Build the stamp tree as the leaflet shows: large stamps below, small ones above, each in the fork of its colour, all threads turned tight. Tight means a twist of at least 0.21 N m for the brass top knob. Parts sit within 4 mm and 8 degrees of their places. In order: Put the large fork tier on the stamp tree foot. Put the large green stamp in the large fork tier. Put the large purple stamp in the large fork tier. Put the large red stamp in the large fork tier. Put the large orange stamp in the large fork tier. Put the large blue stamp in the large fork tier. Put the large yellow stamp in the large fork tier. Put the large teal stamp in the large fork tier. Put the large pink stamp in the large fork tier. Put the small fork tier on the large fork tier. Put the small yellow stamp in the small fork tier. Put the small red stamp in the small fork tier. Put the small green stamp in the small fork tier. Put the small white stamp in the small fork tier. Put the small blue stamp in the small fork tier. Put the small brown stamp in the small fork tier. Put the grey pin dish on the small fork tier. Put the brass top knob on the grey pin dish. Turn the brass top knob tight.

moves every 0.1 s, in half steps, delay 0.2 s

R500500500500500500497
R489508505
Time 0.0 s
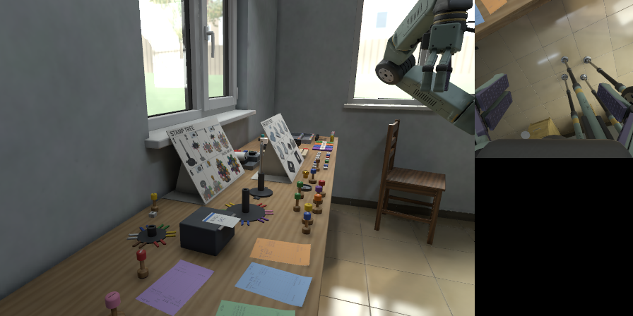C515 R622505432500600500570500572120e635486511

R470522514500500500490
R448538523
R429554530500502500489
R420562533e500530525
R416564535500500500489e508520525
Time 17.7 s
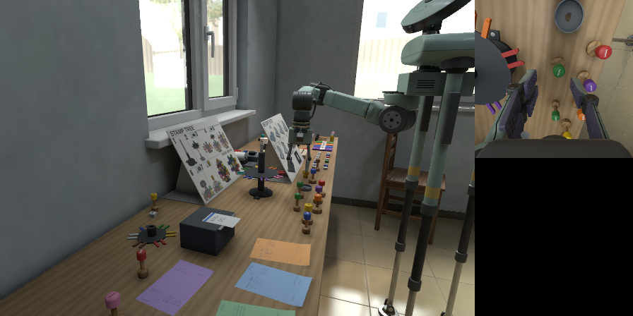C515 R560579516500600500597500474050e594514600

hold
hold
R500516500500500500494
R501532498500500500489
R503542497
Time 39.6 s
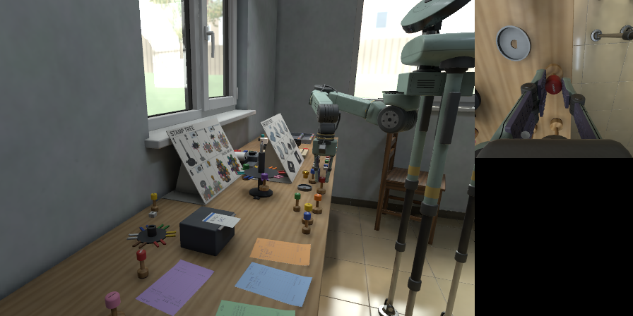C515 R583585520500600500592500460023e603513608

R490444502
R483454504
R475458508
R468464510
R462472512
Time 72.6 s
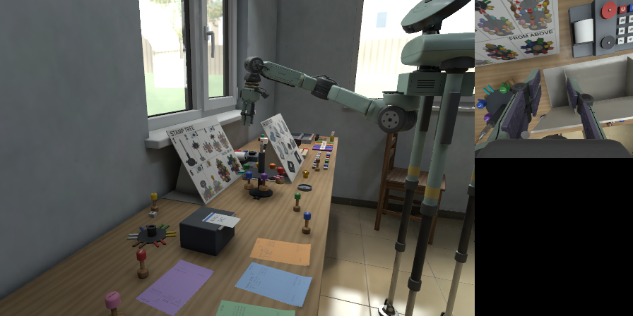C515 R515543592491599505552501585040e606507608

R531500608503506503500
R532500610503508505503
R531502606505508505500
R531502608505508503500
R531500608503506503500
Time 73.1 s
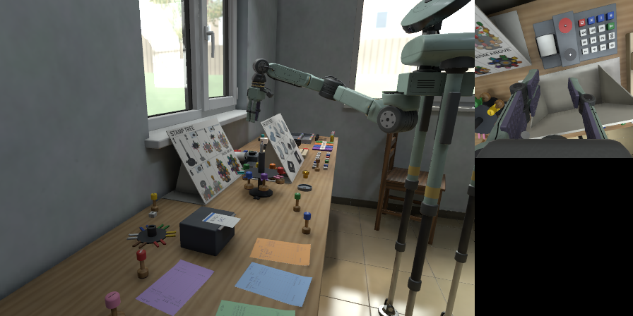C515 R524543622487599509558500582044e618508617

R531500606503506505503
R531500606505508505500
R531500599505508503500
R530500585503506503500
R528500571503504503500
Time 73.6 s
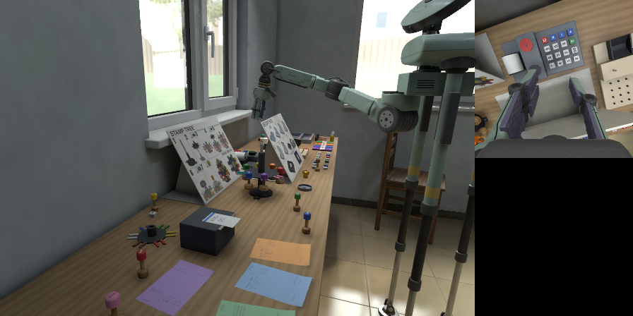C515 R531543648485598512563500578047e625509620

R531500564505504503500
R535500559505506503503
R542500553
R548498550502504501500
R551498547503506503500
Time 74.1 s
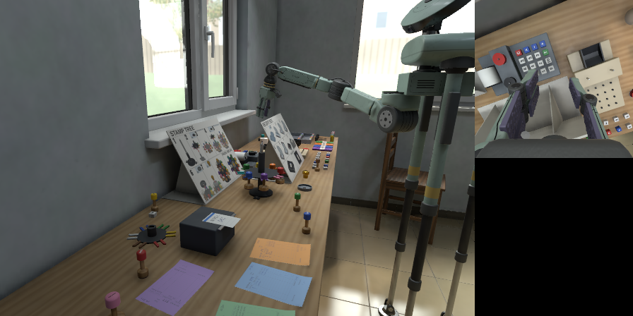C515 R540543667483597515566500575048e630510623

R553500540503506503500
R561500536502504501500
R559500529502504501500
R550500520502504501500
R536500514
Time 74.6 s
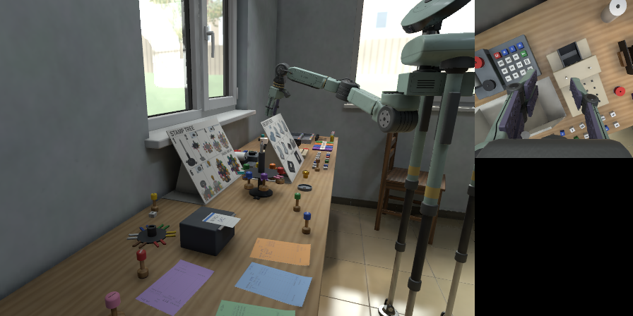C515 R555543678481597518569500572050e644510626

hold
hold
hold
hold
B500499500
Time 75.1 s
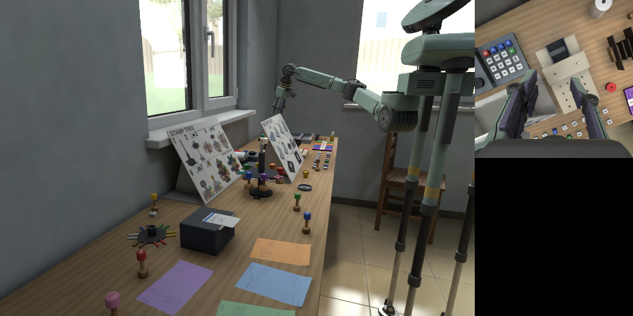C515 R561543681481596519570500571050e648511627

B502496500
B505491500
R500502502 B508485499
B511480499
B514476499
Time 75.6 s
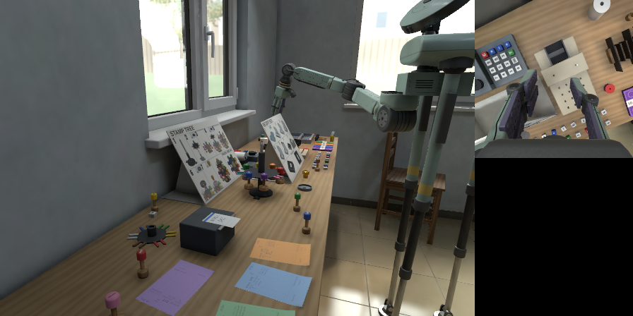C515 R560542685481596519570500571050e647511631

B516472499
B517469499
B519465499
B520463499
B522460499
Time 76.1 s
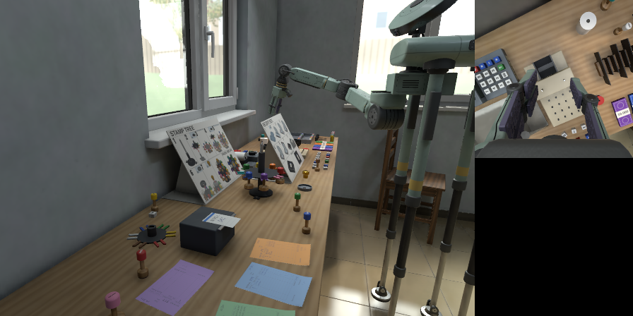C515 R558543703481596519571500571050e645511649

B523459499
B524457499
B524456498
B523458498
B523459499
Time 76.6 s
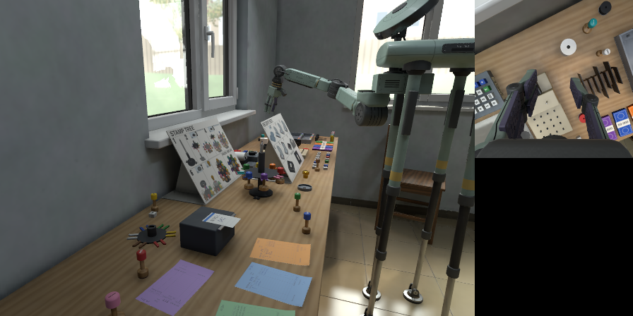C515 R554543730481596519571500570050e641511675

B522459499
B521461499
B520463499
B518467499
B516471499
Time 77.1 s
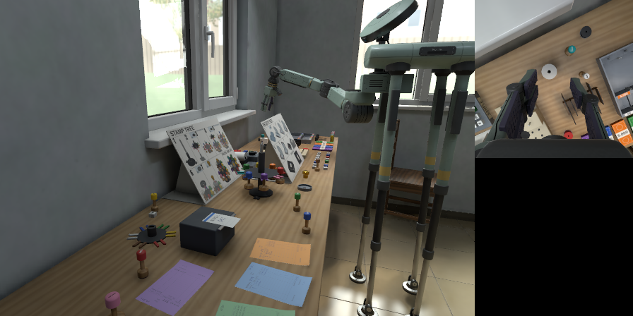C515 R550543757481596519571500570050e637511700

B514475499
B512478499
B510483499
B507488500
B504493500
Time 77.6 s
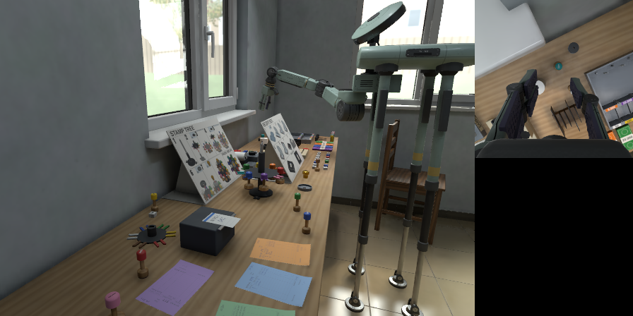C515 R549543770481596519572500570050e635511715

hold
hold
hold
hold
hold
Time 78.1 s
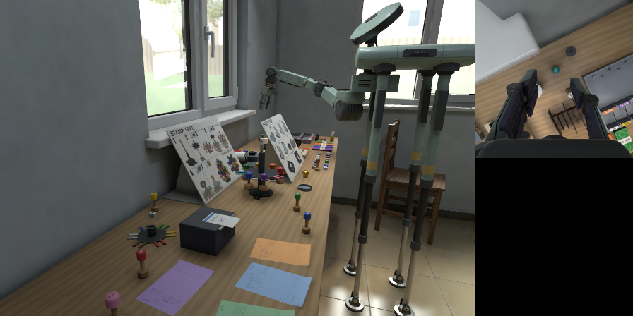C515 R548542772481596520572500570050e635511717

R500520502
R500542502
R501570506
R501586506
R501592506
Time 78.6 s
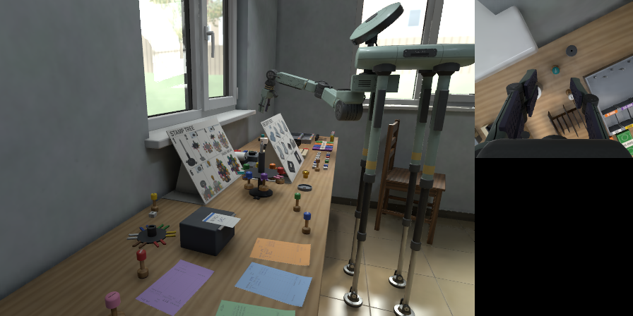C515 R549554773482596520572500570050e637515718

R501590506
R501572506
R501548504
R500522502
hold
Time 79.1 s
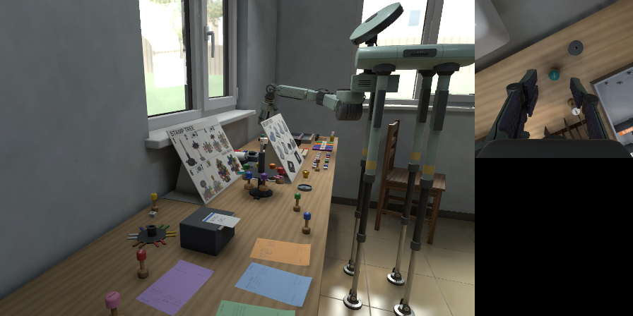C515 R549572774481596520572500570050e639525720

R500500500
hold
R500502500500500500497
R500516500
R500532502500500500490
R499548504
R499554504
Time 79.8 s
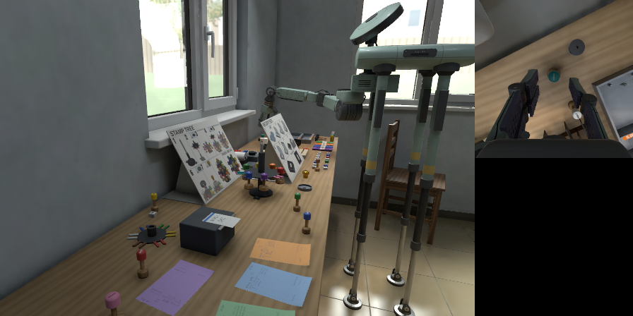C515 R549576774481596520572500570043e640527720

R497552503
R495542505
R495536505
R497530505
R496516501
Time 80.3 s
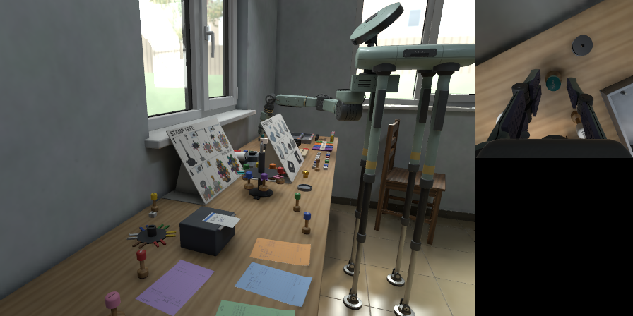C515 R548589776481596519572500570040e639533721

hold
R500500500
R502500500500500500461
R500500500
hold
